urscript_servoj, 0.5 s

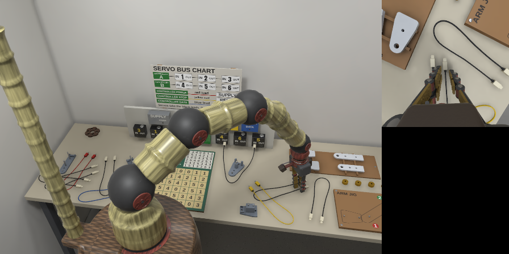R joints 39 61 27 55 -5 29 22, 606 -486 23, 9 -13 -99, -83 -55 0, 21. Torso joints 355. Base. Camera -543 -373 1264, 74 24 -63, 27 -96 -5
servoj([0.6852, 1.0641, 0.4646, 0.9560, -0.0958, 0.4983, 0.3821])
rq_move(215)
set_torso([0.355])
set_base([0.000, 0.000, 0.0000])

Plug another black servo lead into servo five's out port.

servoj([0.6882, 1.0849, 0.4535, 0.9338, -0.0975, 0.5022, 0.3796])
rq_move(214)
set_base([0.000, 0.000, -0.0002])
